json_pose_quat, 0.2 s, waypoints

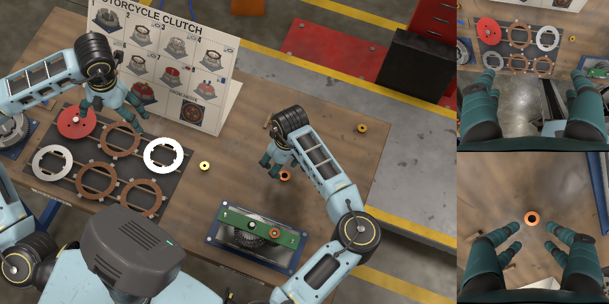R 543 -181 56, -1 0 -100, -82 58 1, 39, tips 18 -28 131, 19 27 131, -19 28 131, -19 -27 131. L 432 200 308, 0 0 -100, 0 -100 0, 112, tips 19 66 131, 19 -66 131, -19 -66 131, -19 66 131. Base. Camera -135 -223 1466, 43 12 -90, 29 -96 1
{"right": {"position": [0.543, -0.181, 0.056], "rotation": [0.003, 0.460, -0.888, -0.002], "gripper": 0.039, "thumb": [0.018, -0.028, 0.131], "index": [0.019, 0.027, 0.131], "middle": [-0.019, 0.028, 0.131], "ring": [-0.019, -0.027, 0.131]}, "left": {"position": [0.432, 0.200, 0.308], "rotation": [0.001, 1.000, 0.000, 0.001], "gripper": 0.112, "thumb": [0.019, 0.066, 0.131], "index": [0.019, -0.066, 0.131], "middle": [-0.019, -0.066, 0.131], "ring": [-0.019, 0.066, 0.131]}, "base": [0.000, 0.000, 0.000]}

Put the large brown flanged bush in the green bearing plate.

{"right": {"position": [0.545, -0.181, 0.055], "rotation": [0.000, 0.458, -0.889, 0.002], "index": [0.019, 0.028, 0.131], "middle": [-0.019, 0.028, 0.130], "ring": [-0.019, -0.028, 0.131]}}
